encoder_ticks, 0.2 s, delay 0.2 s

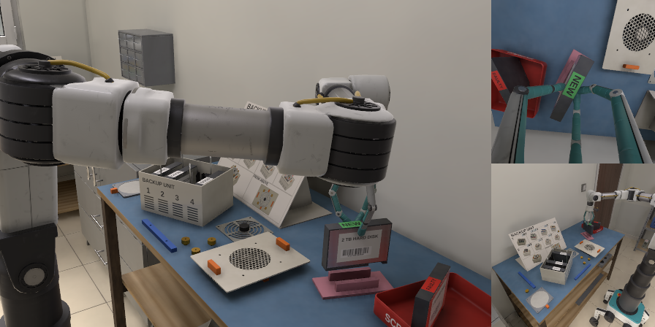R joints 84 39 -88 92 84 -88 -11, 638 -195 969, 1 0 -100, 43 91 0, 17, tips 0 -24 198, 8 8 196, 2 8 198. Torso joints 421. Base. Camera -107 -834 1463, 54 77 -35, 82 -57 1
3008,2489,1045,3100,3008,1045,1921,17,0,-24,198,8,8,196,2,8,198,421,0,0,2048

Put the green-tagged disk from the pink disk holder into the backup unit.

3092,2489,1074,3103,3077,965,1924,49,0,15,181,-27,-16,174,35,-30,168,420,0,0,2048
